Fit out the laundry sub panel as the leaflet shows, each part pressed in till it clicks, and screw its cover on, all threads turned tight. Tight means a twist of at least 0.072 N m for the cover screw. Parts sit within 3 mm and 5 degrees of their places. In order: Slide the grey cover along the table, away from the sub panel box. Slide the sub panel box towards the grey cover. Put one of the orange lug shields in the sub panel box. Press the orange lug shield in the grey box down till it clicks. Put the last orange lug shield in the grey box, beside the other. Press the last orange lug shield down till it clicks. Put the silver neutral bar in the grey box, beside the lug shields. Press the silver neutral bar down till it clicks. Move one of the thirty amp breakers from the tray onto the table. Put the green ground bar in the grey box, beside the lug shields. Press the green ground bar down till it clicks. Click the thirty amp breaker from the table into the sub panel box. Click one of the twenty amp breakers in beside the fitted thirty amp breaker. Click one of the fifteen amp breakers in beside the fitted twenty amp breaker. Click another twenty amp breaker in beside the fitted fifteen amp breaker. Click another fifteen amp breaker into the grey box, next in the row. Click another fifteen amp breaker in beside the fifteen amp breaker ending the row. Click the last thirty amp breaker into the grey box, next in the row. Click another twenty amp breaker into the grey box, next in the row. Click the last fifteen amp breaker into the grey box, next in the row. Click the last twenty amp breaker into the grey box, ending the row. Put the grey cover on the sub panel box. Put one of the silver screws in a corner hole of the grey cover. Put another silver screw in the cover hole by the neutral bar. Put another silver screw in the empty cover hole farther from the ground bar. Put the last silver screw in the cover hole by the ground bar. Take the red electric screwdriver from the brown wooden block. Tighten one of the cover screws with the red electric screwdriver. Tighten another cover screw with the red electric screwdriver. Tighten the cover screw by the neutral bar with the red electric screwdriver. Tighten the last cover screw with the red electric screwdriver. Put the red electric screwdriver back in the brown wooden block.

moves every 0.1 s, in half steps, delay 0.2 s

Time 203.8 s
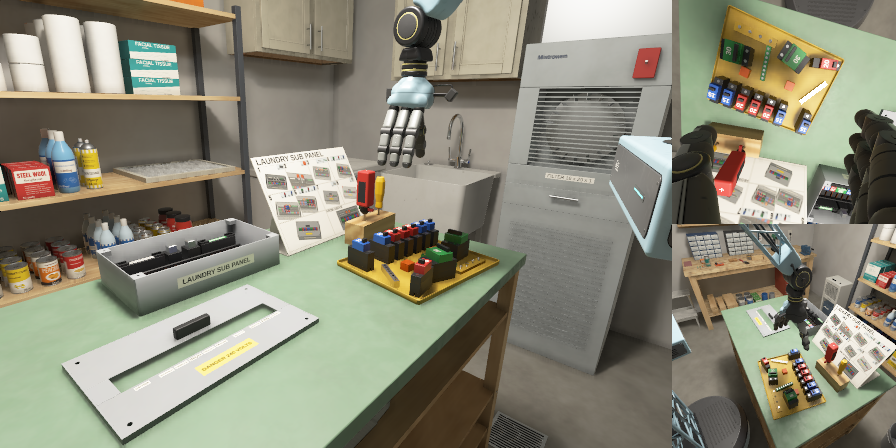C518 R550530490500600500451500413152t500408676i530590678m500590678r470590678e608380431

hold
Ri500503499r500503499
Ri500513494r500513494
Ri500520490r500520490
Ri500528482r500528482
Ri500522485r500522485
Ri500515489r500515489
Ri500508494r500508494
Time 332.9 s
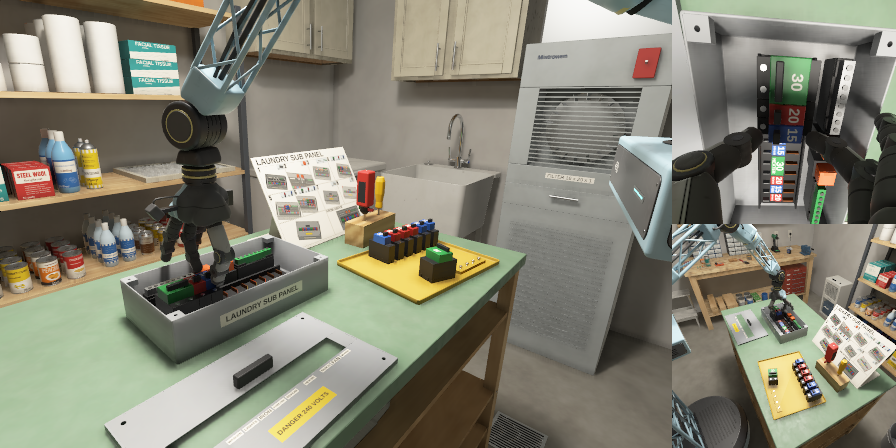C518 R444577427497600503421496561050t500462676i530614666m500536677r470614666e521425397

R577492563496436495500t500499500r500506495
R587496569496428495500i500503497r500503497
R590498569496426495500i500505496
R588498570495426497500
R588500570495428497500r500501499
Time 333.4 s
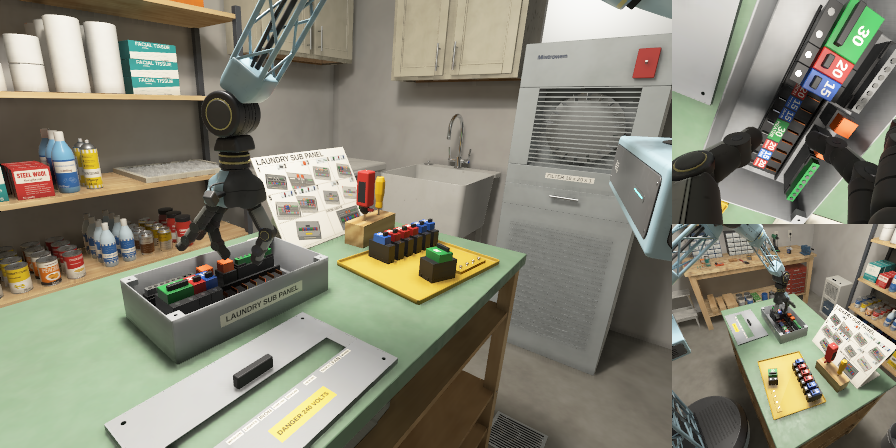C518 R461575440499600501401499516051t500462676i530620661m500536677r470623658e534418416

R588500570495428497500i500504496
R588498570495428497500
R588498570494426499500i500503497
R589500572494426499500i500504496
R589500572494428499500i500503497
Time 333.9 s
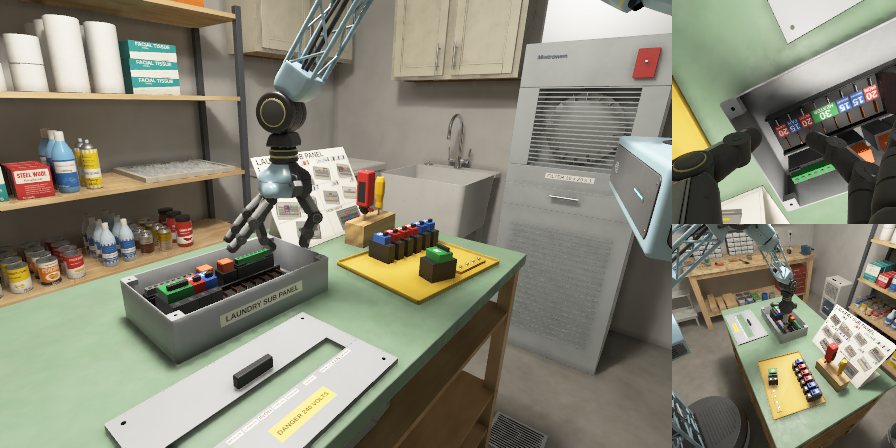C518 R483575458502600497412501453051t500462676i530622660m500536677r470625657e552415438

R588500570492428499500i500504496
R587498569492428499500
R588498570493428501500
R588498570491428502500
R588500570491428502500
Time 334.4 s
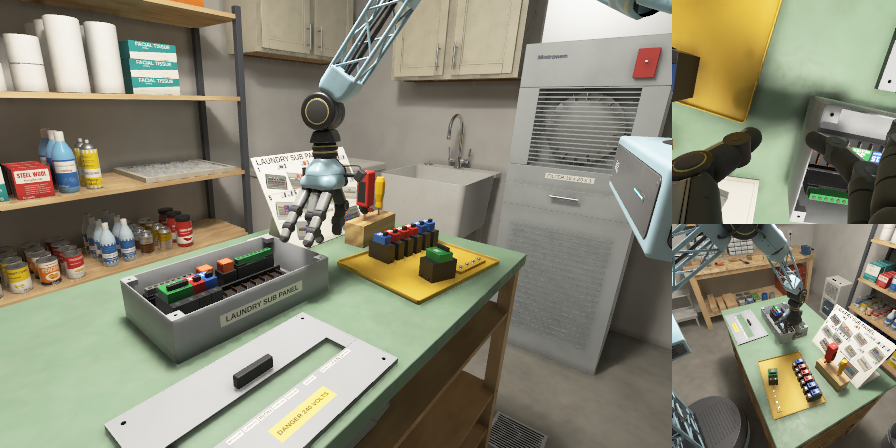C518 R506575475505600494459497409051t500462676i530621660m500536677r470625657e574417456

R586500572491428502500
R587500569491428502500
R587500569490428503500
R585500567491430505500
R576502562491436505500
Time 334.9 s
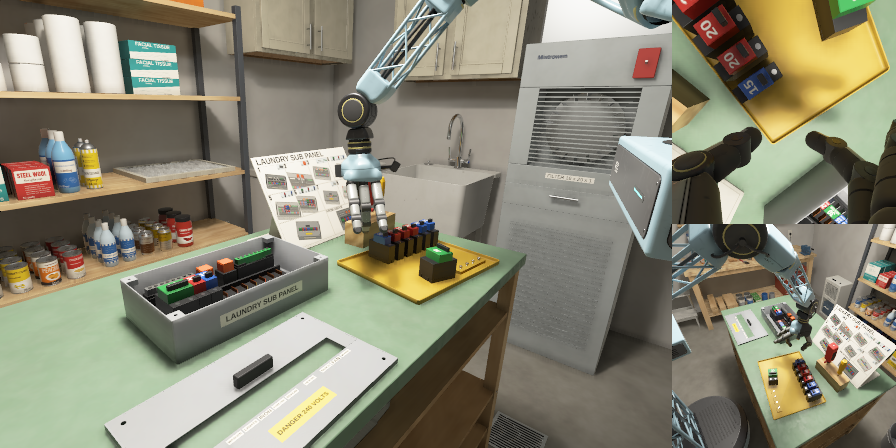C518 R528574493508599491522489403051t500462676i530621660m500536677r470625657e598422469

R562504548493448503500
R543506534494462502500
R526506523498478501500
R513506510500490500500
hold
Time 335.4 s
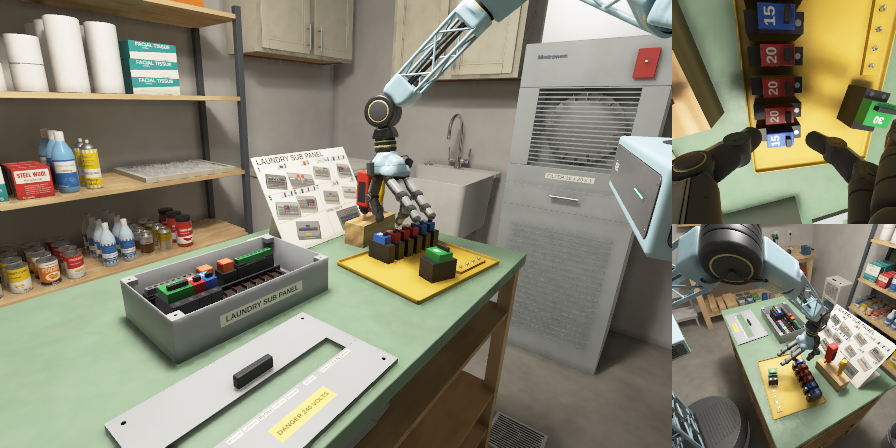C518 R544575506510599488564484424051t500462676i530621660m500536677r470625657e613428476

hold
R500500500500500500500
hold
hold
R500512500
R500524500
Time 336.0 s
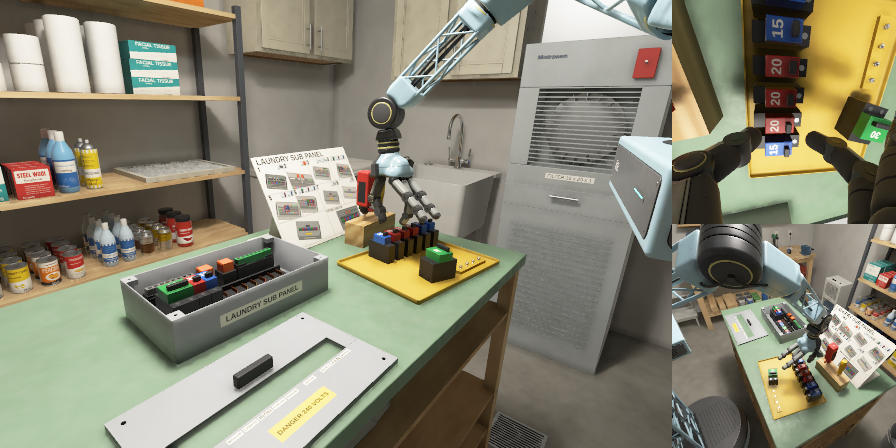C518 R545576506510599488566484426051t500462676i530621660m500536677r470625657e613428476

R498540501
R498544501e494534515
R500536500
R500520500
hold
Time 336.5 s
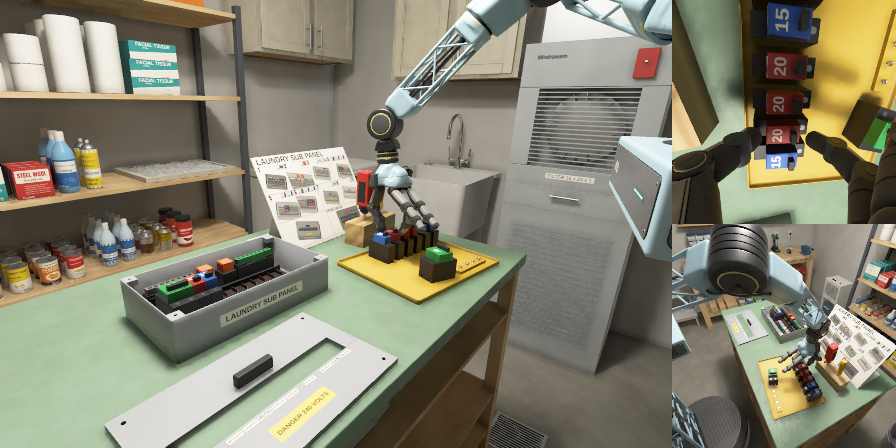C518 R545585507510599488566484426051t500462676i530621660m500536677r470625657e611435479

hold
hold
Rt500501500i500503497
Rt500505500m500496500
R500500500t500508500m500492500
Rt500503500i500504496m500498500
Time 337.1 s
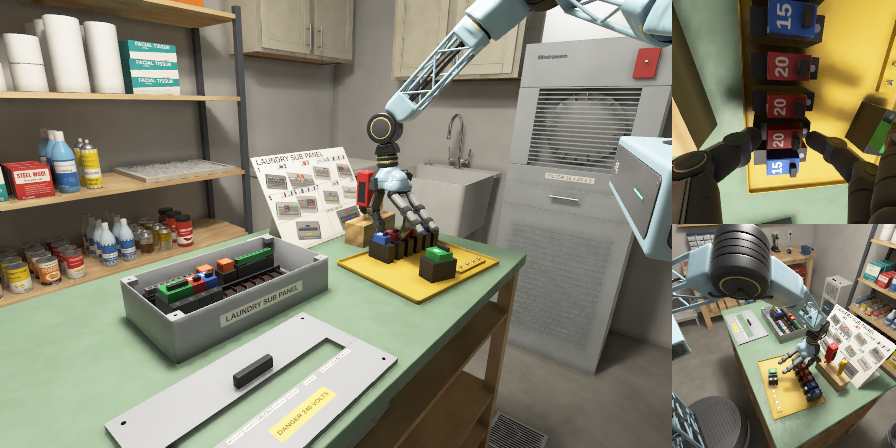C518 R545585507510599488565484426050t500462676i530621661m500536677r470625657e611435479

Rt500508498i500503498m500488497r500497503
Rt500521493i500499500m500469489r500495505
Rt500533487i500496503m500453478r500493506
Rt500535486i500492506m500452477r500492506
R502498499t500536485i500492506m500452477r500492506
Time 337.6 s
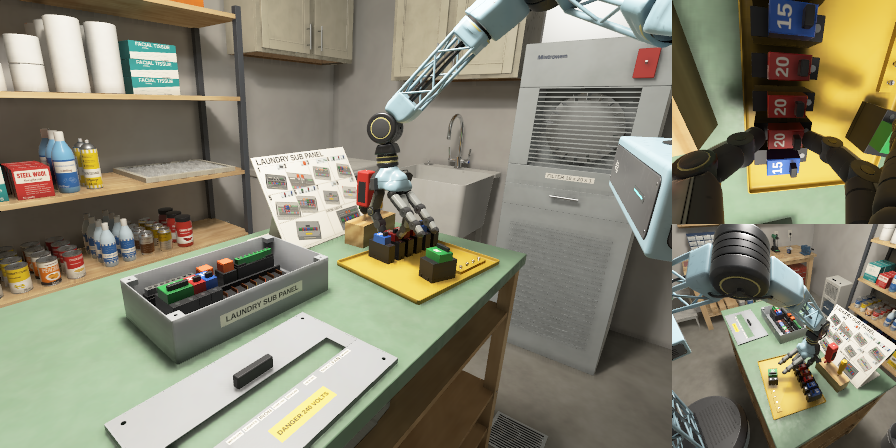C518 R545585507510599488566485426041t500466676i530619662m500530677r470621660e611435479

R502484499i500492506m500453478r500492506
R500470500t500537485i500492505m500454478r500492505
R498460501i500492505r500492505
R500464500i500492505r500492505
R500476500i500492505r500492505
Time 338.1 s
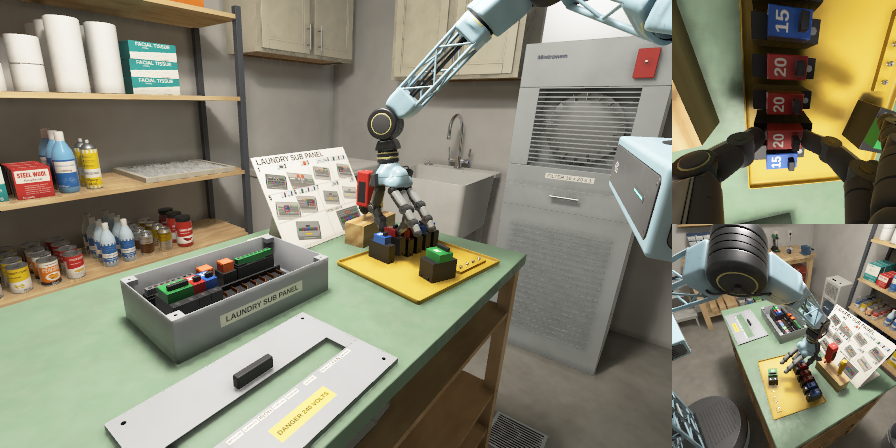C518 R545581507510599488565485426040t500466676i530607670m500529676r470608669e612432477

Ri500493504r500492505
hold
hold
R500482500
R500462500
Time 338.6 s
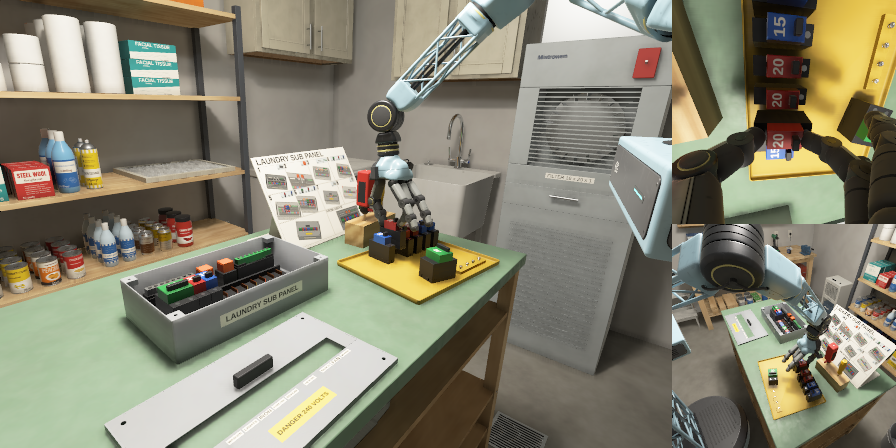C518 R545578507510599488565484426040t500465676i530599675m500529676r470599675e613430476

R500432500
R495418494
R462426472
R426450444500498500500
R398476425500496500500
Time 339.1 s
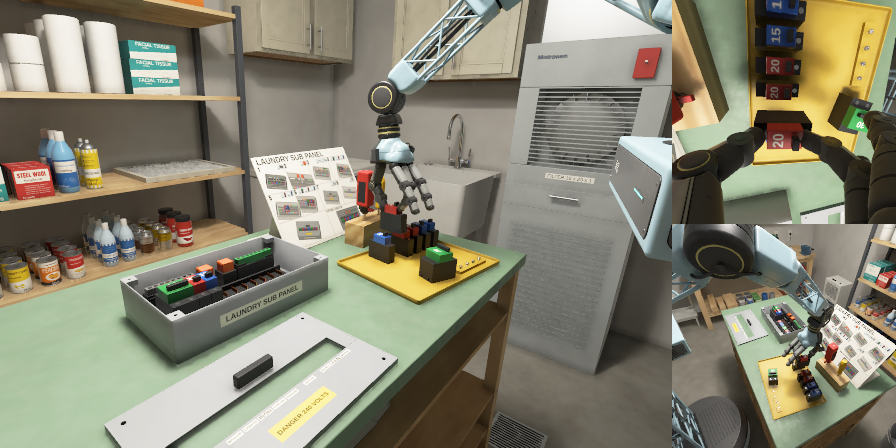C518 R543563505510599489565485426040t500465676i530599675m500529676r470598675e614420471

R392492418500496500500e432500489
R392498415500496503500e429506488
R392500415500496503500e423508485
R389498415500494503500e420508480
R389498415e418512479
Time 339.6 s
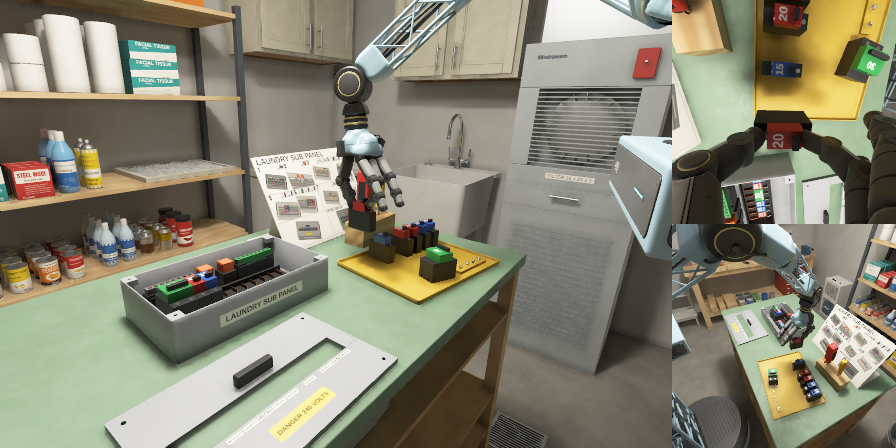C518 R514560483509599489568486428040t500465676i530599675m500529676r470598675e597419467

R391498416501496502500e419514476
R393500416501496502500t500537484i500498500m500455479
R391498416503496503500
R391498416500496503500
R391500416500496503500i500498501
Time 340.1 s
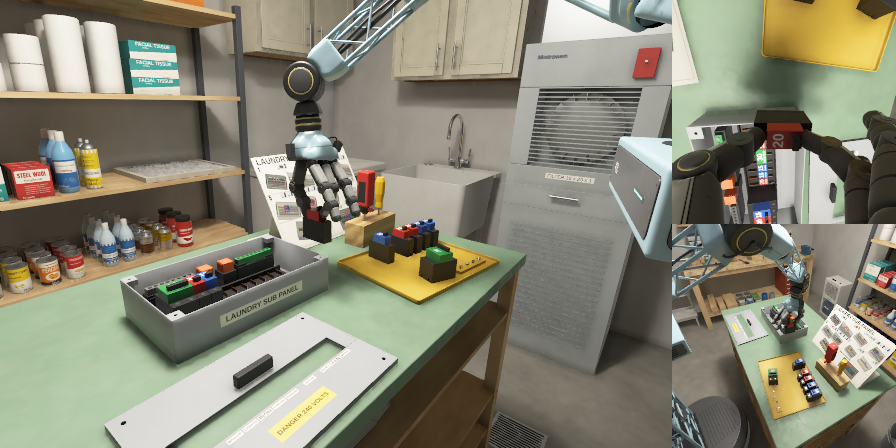C518 R489560464509599490571487431040t500465676i530597675m500529676r470598675e575423461

R393500416501496502500
R391498416503494503500
R392500415
R395510418501496504500
R404522426e424548461
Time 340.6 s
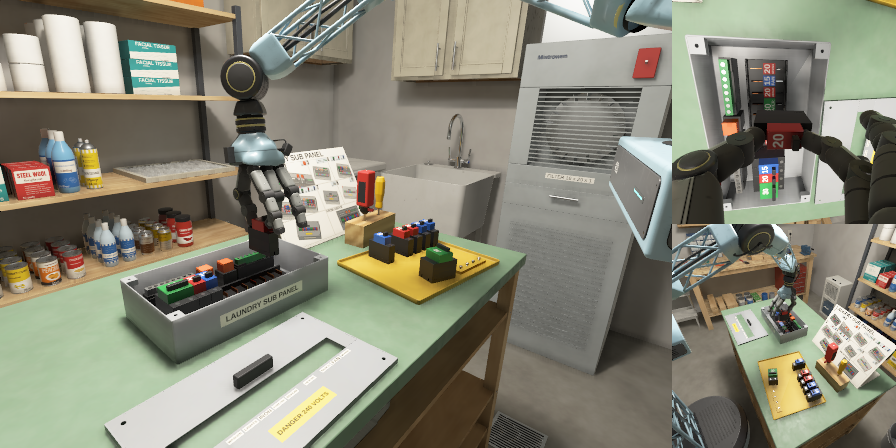C518 R458560440508599491574488433040t500465676i530595676m500529676r470598675e553430450

R438546452501498502500
R474566480501498502500
R499562498
R504540502
R503516500
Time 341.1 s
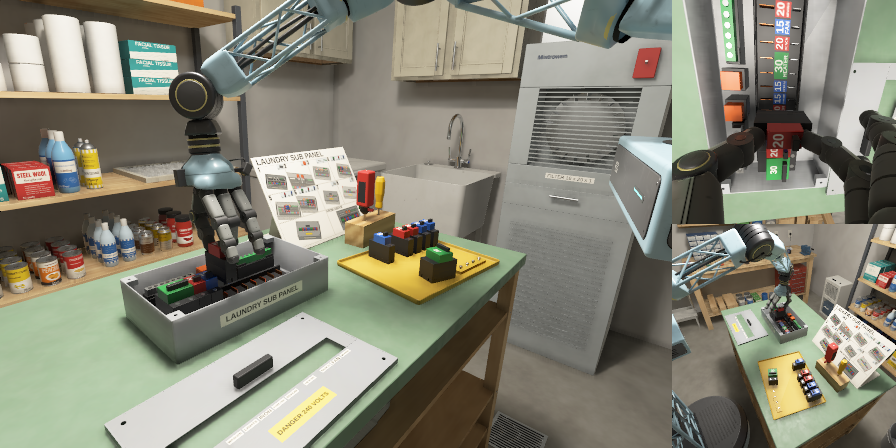C518 R447572432508599492575489435040t500465676i530595676m500529676r470598675e540442445

hold
hold
hold
hold
R495512497
R491524495
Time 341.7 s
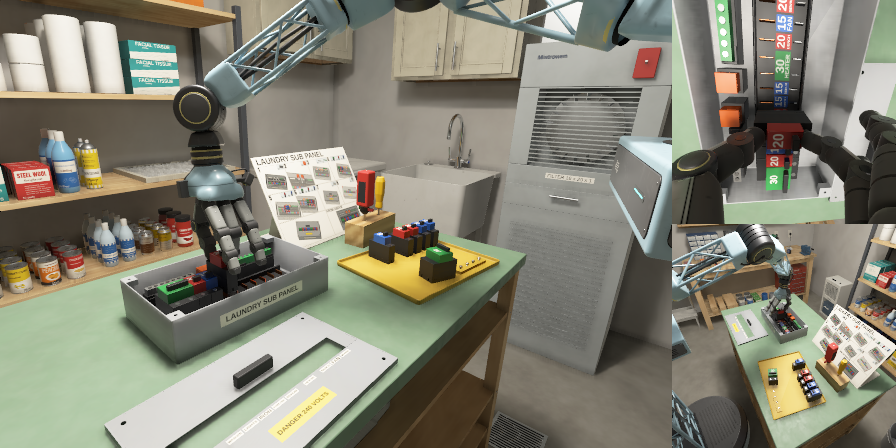C518 R447574432507599492575490435040t500465676i530595676m500529676r470598675e540443445

R492530493
R496524495m500455480
R497518497
R499516498
R499516498
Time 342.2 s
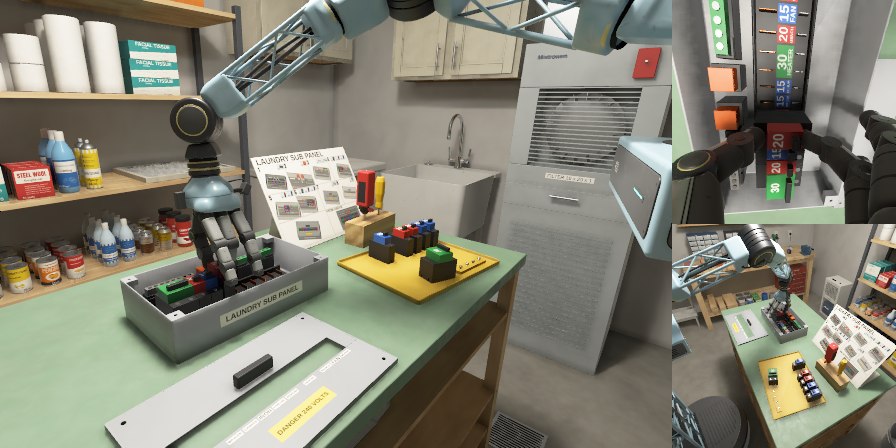C518 R446580431507599492575489435040t500465676i530595676m500529676r470598675e537447444

R502514499
R502514499
R500516500
R502520499
R502524499
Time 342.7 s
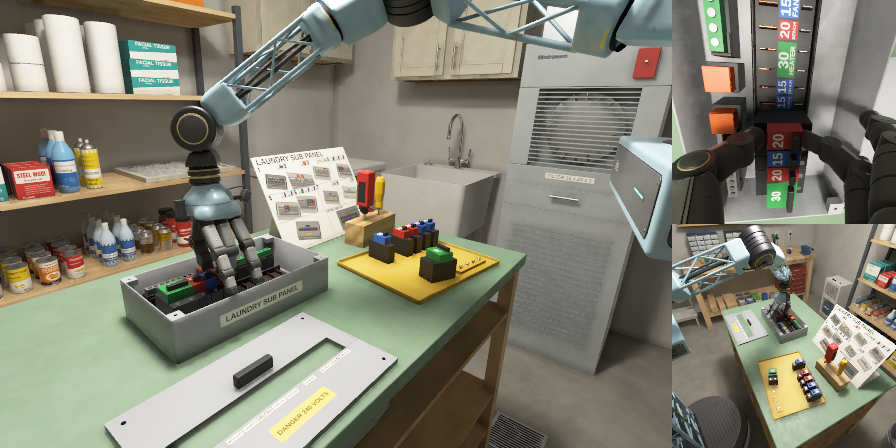C518 R445583431507599492575490435039t500466676i530595676m500528675r470598675e536449444

Rt500536485m500454478
R503524500
hold
hold
R503516500t500519494m500474492
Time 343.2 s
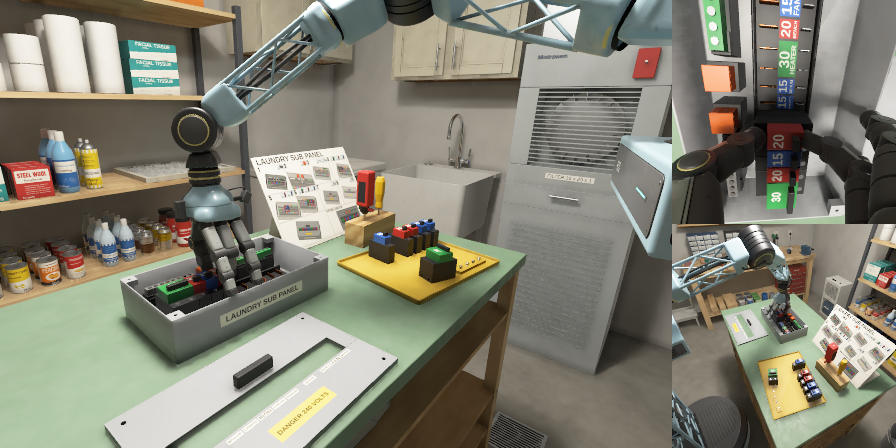C518 R445583431506600493575491435040t500466676i530595676m500529675r470598675e536449444

R503508500t500499500m500499501
R501504502m500500501
R500500503
R500498503t500499500m500500499
R501494502t500498500m500500499
R501490502t500496500m500501499
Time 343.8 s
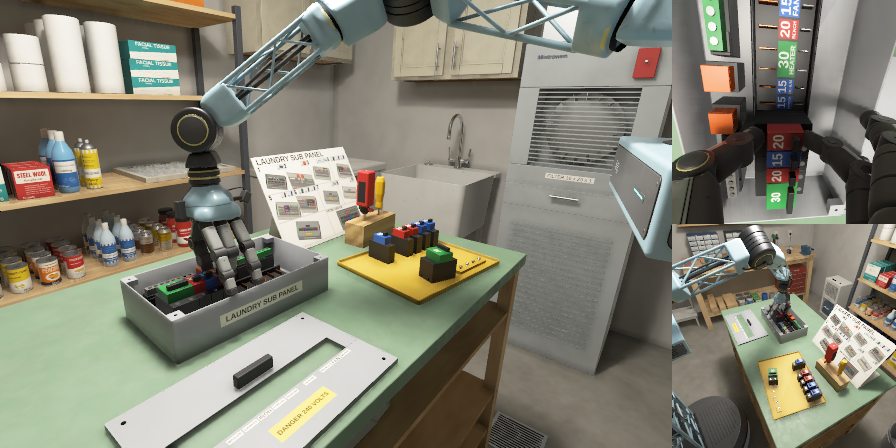C518 R446583431507599492575490435043t500465676i530595676m500532677r470598675e536449444

R501482502t500498500m500500499
R507474502500504500500
R516470507502510499500i500510495m500501501r500509495
R539472523504526499500i500519490m500503502r500515491
R564480538504542499500t500499500i500520488m500503502r500519487e545448520
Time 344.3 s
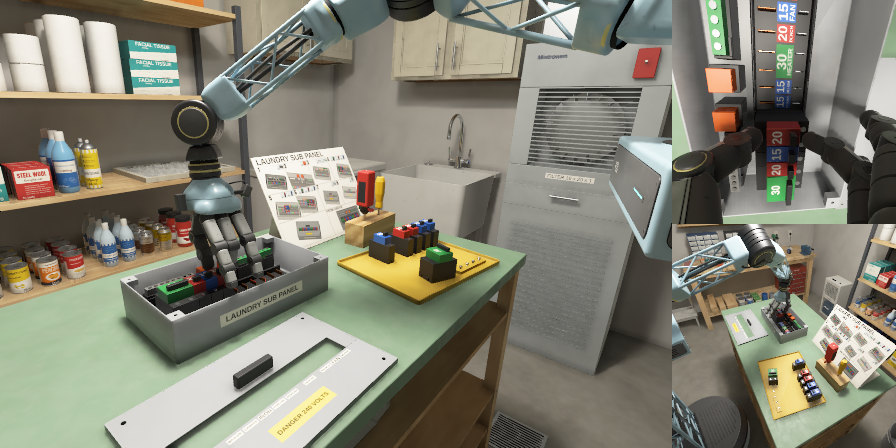C518 R447578431507599492573490432046t500463676i530596676m500532676r470600675e538445444

R590490551504556499500i500516489m500502501r500517488
R605496559503566497500i500511491m500501501r500511491
R612498561505570496500i500512490r500508494
R612498561505570496500r500504496
R612498561506570498500i500505496m500501500
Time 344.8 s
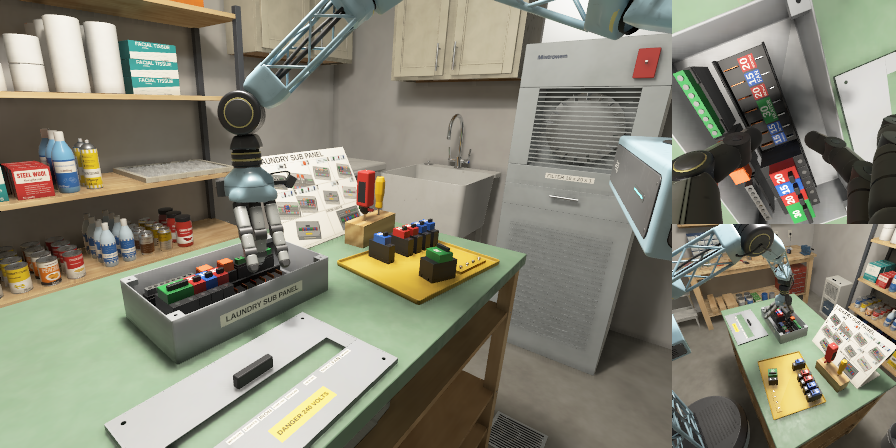C518 R472576445504600494526493404050t500462676i530620661m500535678r470622659e552429448

R611500564504570499500i500503497
R610500563504570499500r500501499
R612500561503570497500
R612498561503570497500
R610498563504570499500
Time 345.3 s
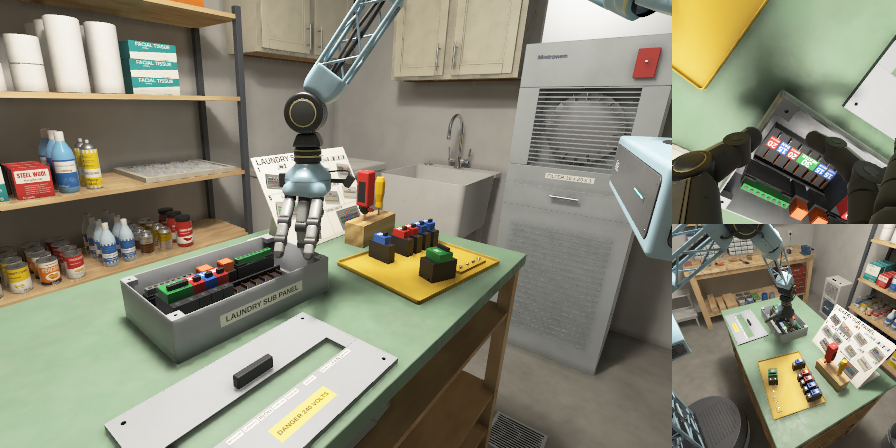C518 R500575461501600496465497406051t500462676i530625657m500536678r470624657e565415448

R610498563503570500500
R610500563503570500500
R610500563503570500500
R610500563503570500500
R612498561501570502500
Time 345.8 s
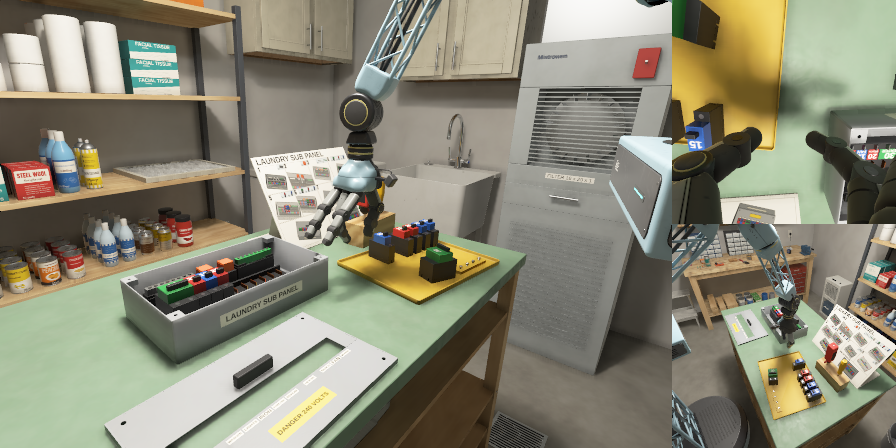C518 R525575475499600498420498440051t500462676i530625657m500536678r470624657e576406448

R612500561501570502500
R613500563501570502500
R610500563501570502500
R609498564500570503500
R602500572498570501500
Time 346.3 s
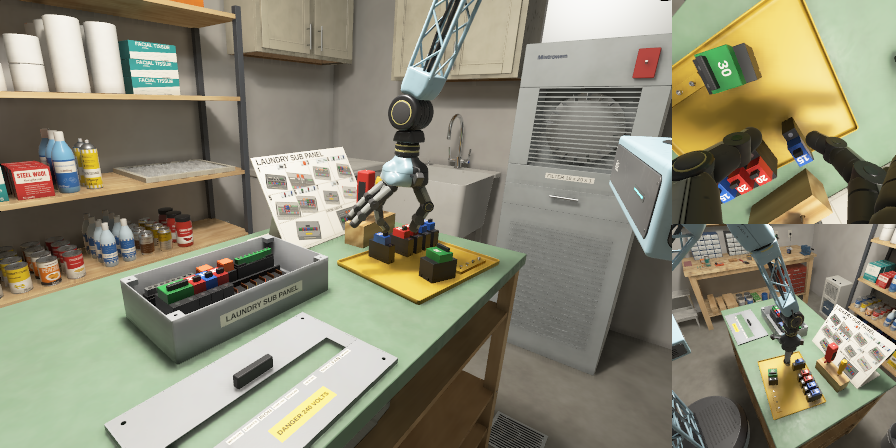C518 R553575491497600501400497498051t500462676i530625657m500536678r470624657e590403452

R583500590498568501500
R559500607500564500500
R539500621500560500500
R526500621500554497500
R518502604500544497500
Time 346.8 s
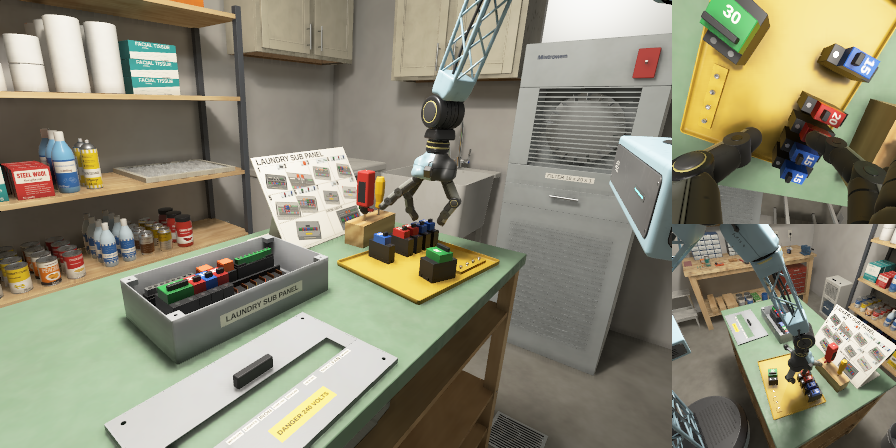C518 R572575514496600502416496554051t500462676i530625657m500536678r470624657e599407459

R509504581502534499500
R506506549503522500500
R506508526503510500500
R502504512
R500502503500500500500
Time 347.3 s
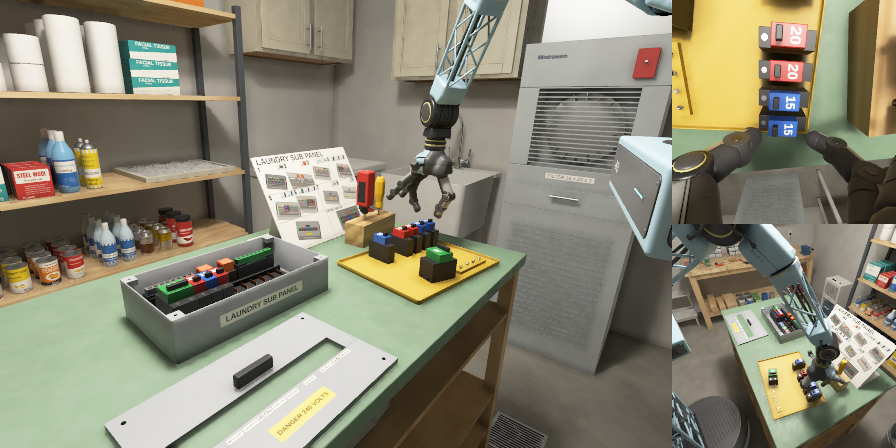C518 R575576533498600502434497575051t500462676i530625657m500536678r470624657e597415464

hold
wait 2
R502510496
R504524492
R504538492
R502544496
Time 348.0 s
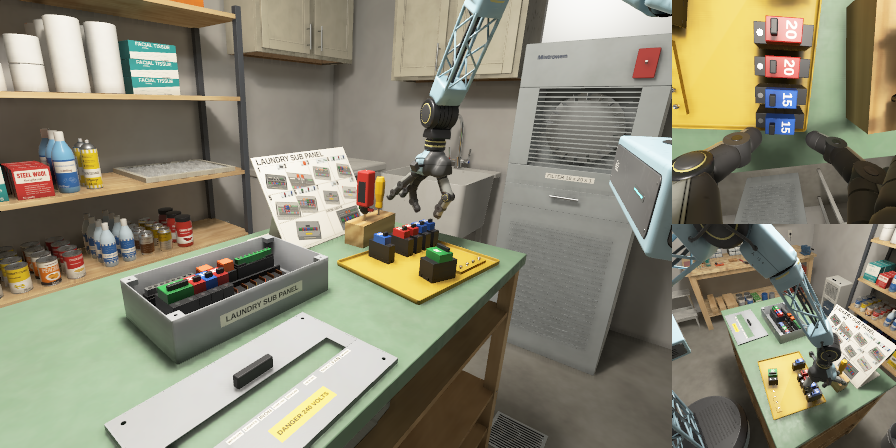C518 R576578533498600502434497575051t500462676i530625657m500536678r470624657e597416466

R502534499
R502522499
hold
hold
hold
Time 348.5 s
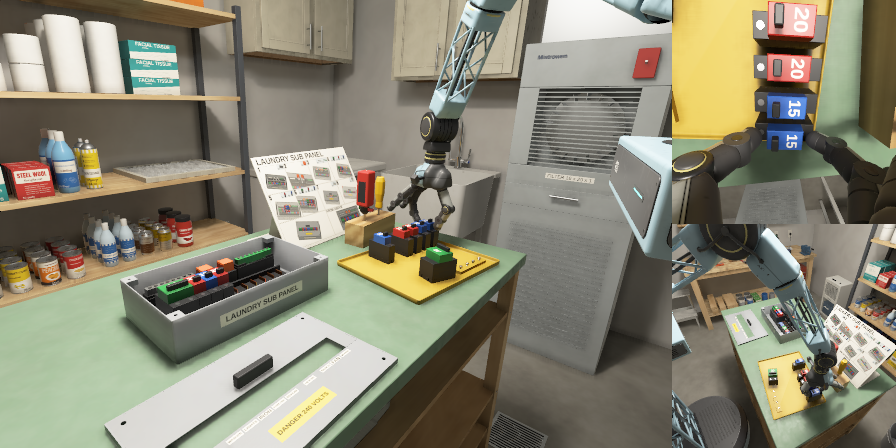C518 R576586532498600502434497575051t500462676i530625657m500536678r470624657e597421468

Rt500503500m500497500
Rt500506500m500493500
Rt500510500m500490500
Rt500504500i500499501m500494499r500499501
Rt500513496i500494505m500479493r500496504
Rt500524491i500493506m500462483r500494505
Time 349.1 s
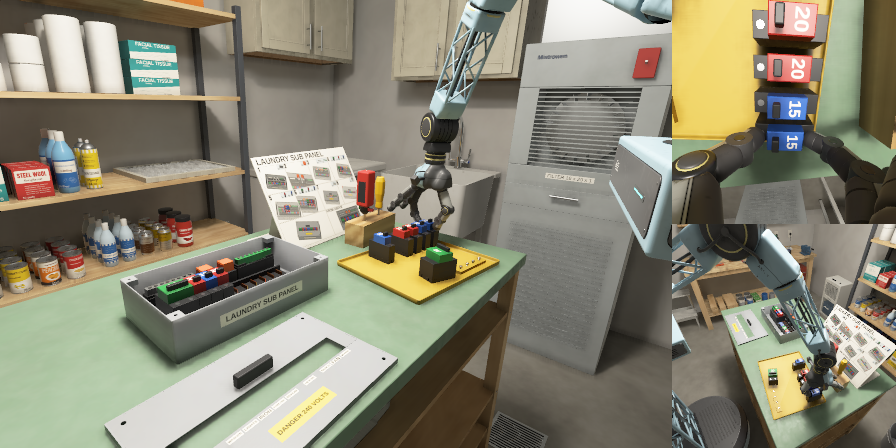C518 R576586532497600502434497575039t500467676i530625657m500530678r470624657e597421468

Rt500533486i500493506m500453475r500492506
Ri500492506m500454476r500492506
R500490500t500534486i500492506m500452475r500492506
R500476500t500533486i500492506r500492505
R500464500i500492505r500492505
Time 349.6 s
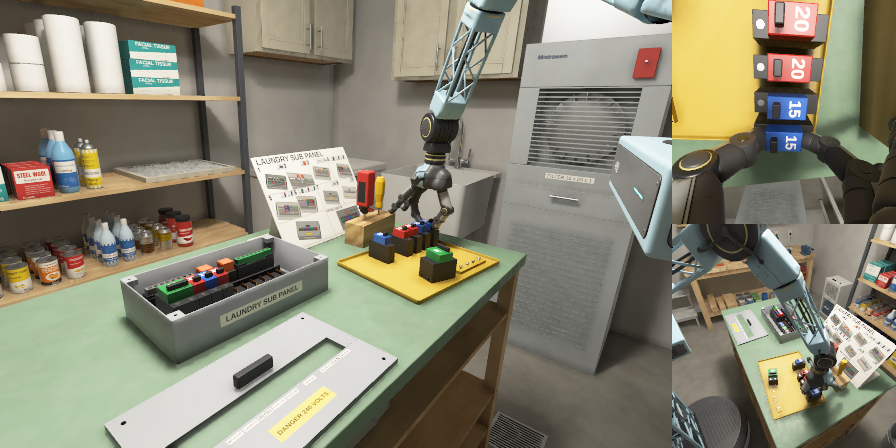C518 R576586532498600502434497575035t500470675i530616664m500528677r470615664e597421468

R499462498i500492505m500452476r500492505
R499470498t500532487i500492505m500453476r500492505
R500484500i500492505r500492505
Rr500491504
Ri500496502r500492504
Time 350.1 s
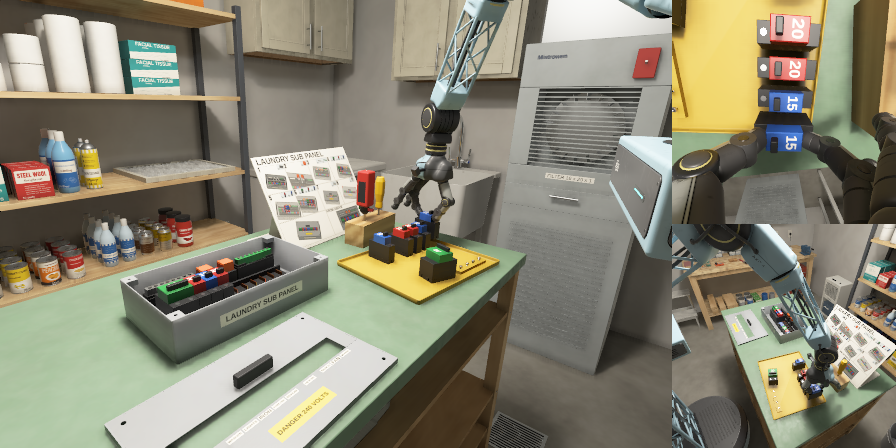C518 R576578532497600502434497575035t500470675i530603673m500528677r470602673e598416465

hold
R500496500
R500482500i500499500
R500464500
R499436498i500498501
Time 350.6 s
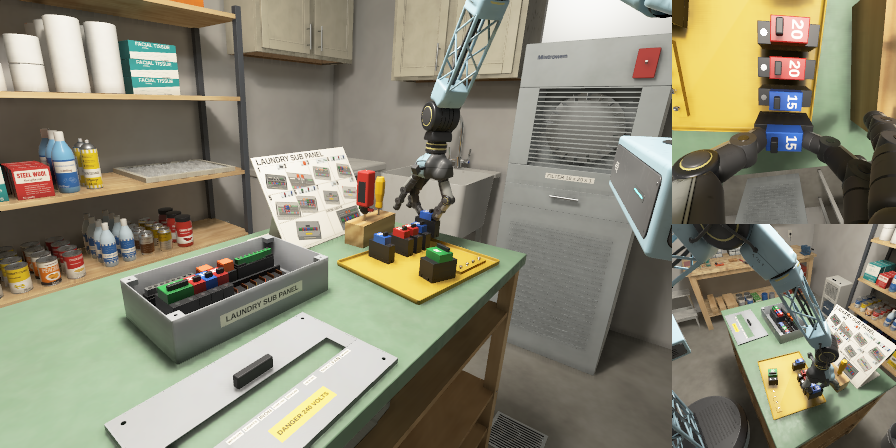C518 R576577532498600502434497575035t500470675i530598675m500528677r470595676e598415465

R497418493i500497501
R480426460
R461448423500498500500
R443474395499496498500
R435488388
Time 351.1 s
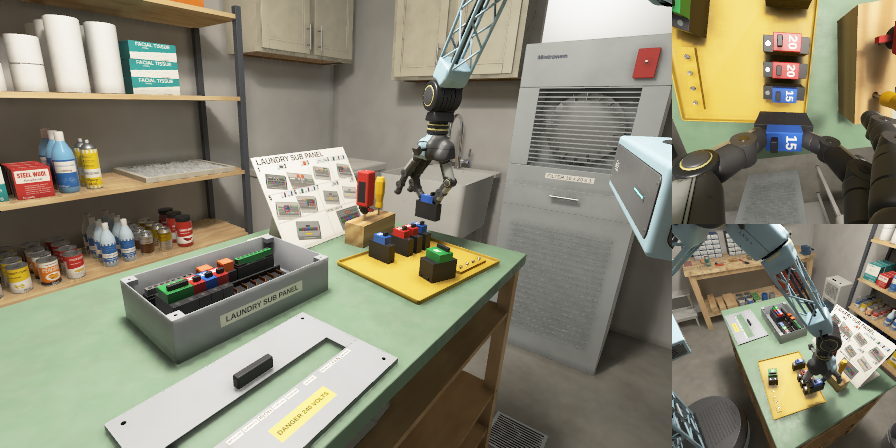C518 R574563527497600503434496575034t500470675i530595676m500528677r470594676e597402454

R418498396499496498500
R404498413
R392500421500496500500
R388500426
R388500426499496498500
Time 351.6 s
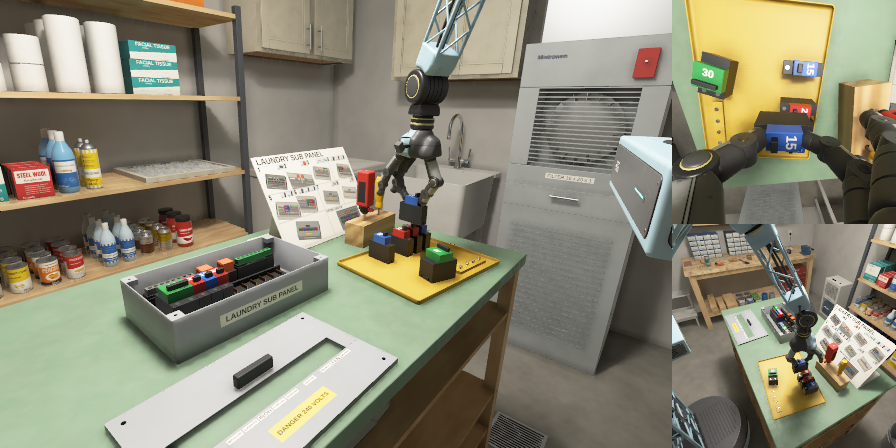C518 R551560500498600503432496573034t500470675i530595676m500528677r470594676e583395441

R388498429
R387498427498496501500
R387498427
R388500429500496500500
R385500428500496500500
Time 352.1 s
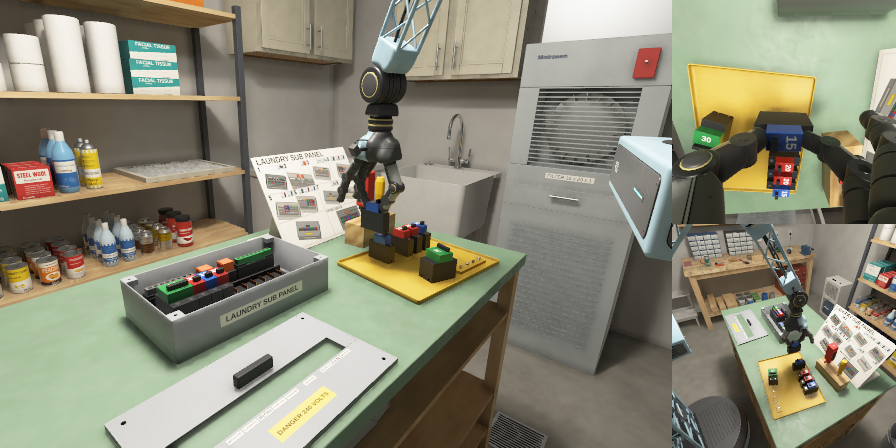C518 R525560484498600502430497571034t500470675i530595676m500528677r470594676e567396430

R387500427500496500500
R388498429
R388498429501496502500
R387500427
R387500427500496500500
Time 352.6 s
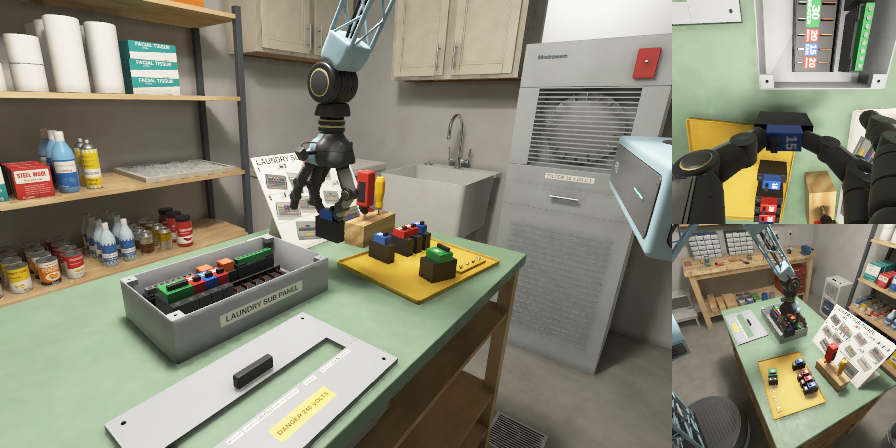C518 R496560466498600502428497569034t500470675i530595676m500528677r470594676e551400417

R387498427
R387498427501496502500
R390502427501496502500
R394510429
R403522437498498501500
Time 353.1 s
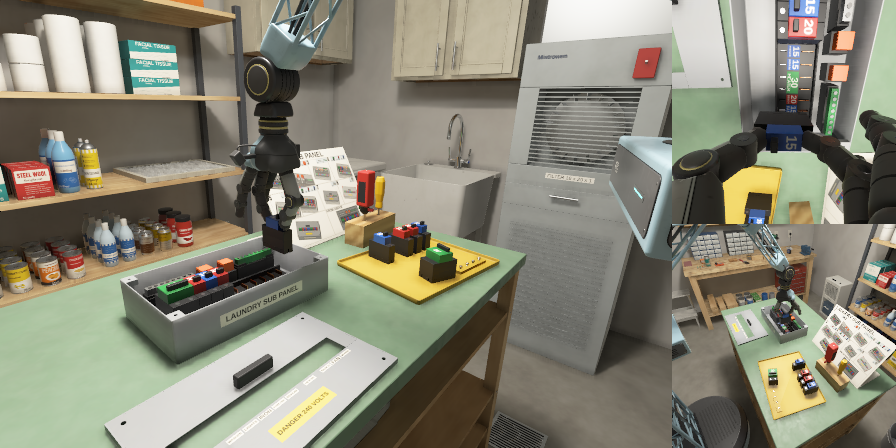C518 R468560447498600503426497567034t500470675i530595676m500528677r470594676e536408405

R436546459
R473564483501498502500
R497560500
R501538502
R503516500
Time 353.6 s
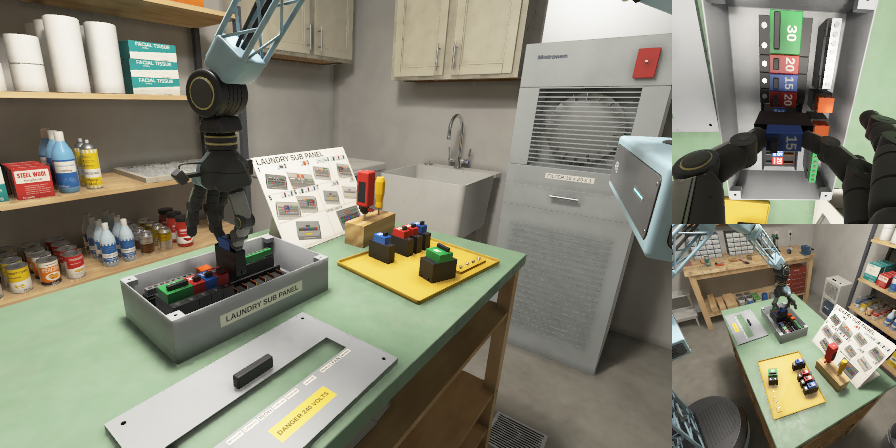C518 R451571436499600503425497566034t500470675i530595676m500528677r470594676e526420401

R503504500m500454477
hold
hold
R499512496498500501500
R498522491497500500500
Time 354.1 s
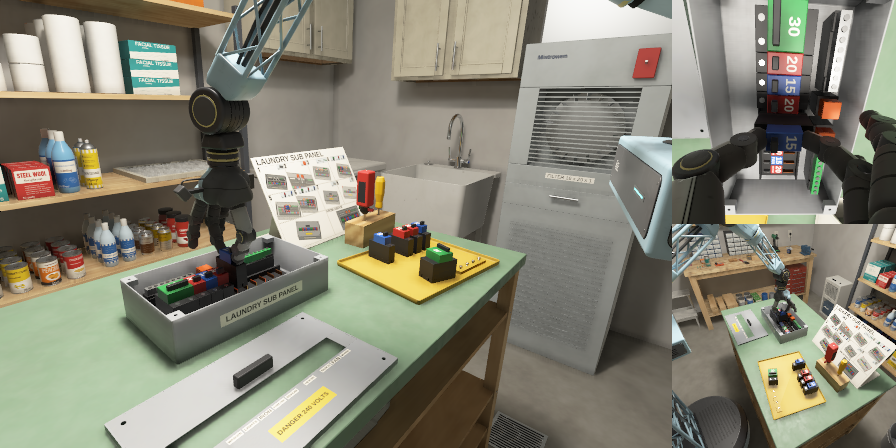C518 R451574437498600503425496566034t500470675i530595676m500528677r470594676e525421401

R495528491
R495526494
R499522496
R502518499
R500514500
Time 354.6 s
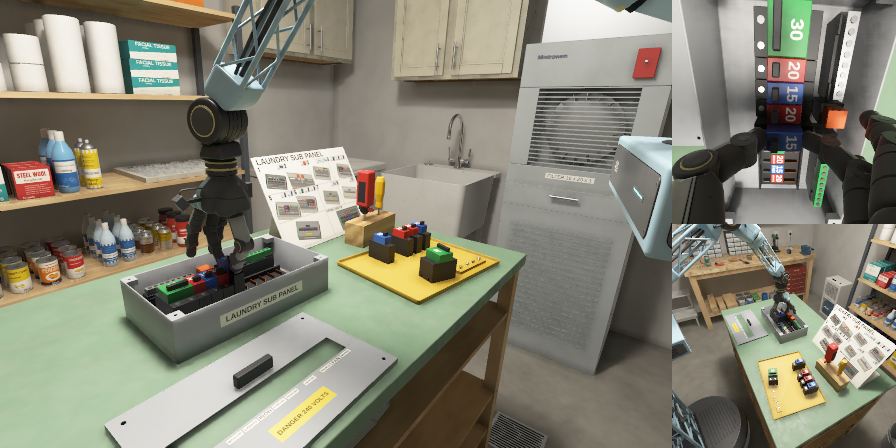C518 R450580435498600502425497566034t500470675i530595676m500528677r470594676e523426402

R500512500
R500514500
R500516500
R500520500
R501524502
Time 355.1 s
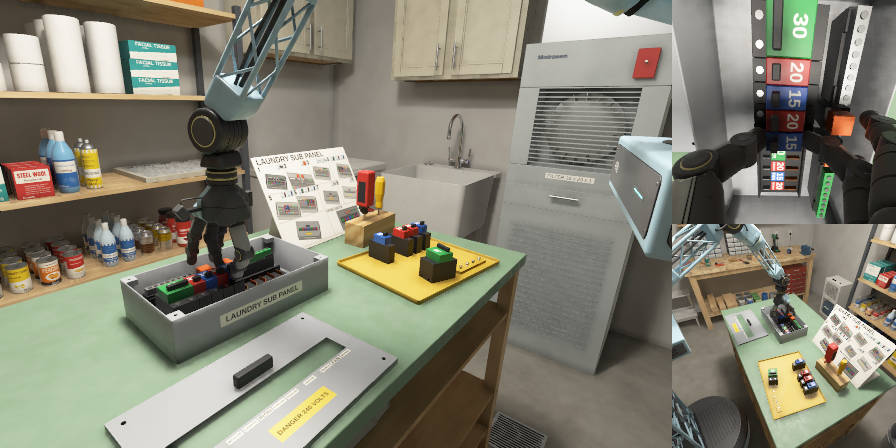C518 R450583435498600502425497566034t500470675i530595676m500528677r470594676e522428402

Rm500452476
R501522502
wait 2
R501516502t500517495m500473491
R500508500t500499500m500499500
R500504500m500500501
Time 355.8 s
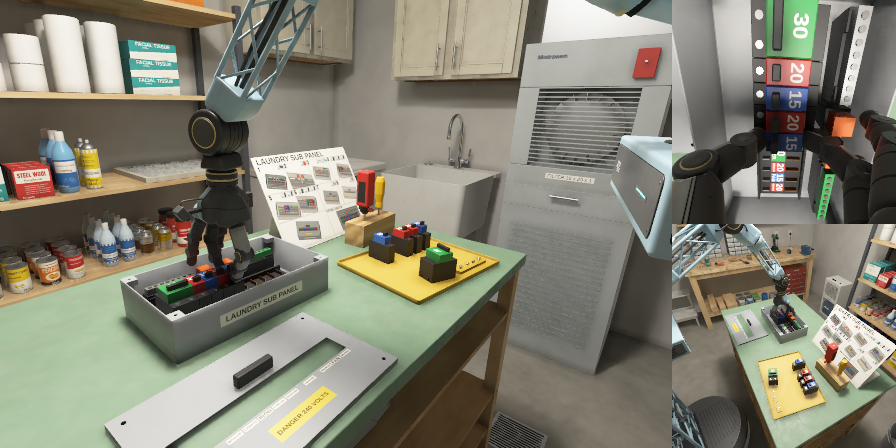C518 R450583435498600502425497566035t500470675i530595676m500528677r470594676e521428403

R500500500
R501498502t500500499m500500499
R501496502t500499500m500500499
R500490500t500496500i500502499m500504499r500502499
R500482500i500510495m500503500r500510495
R501470502t500495500m500504500
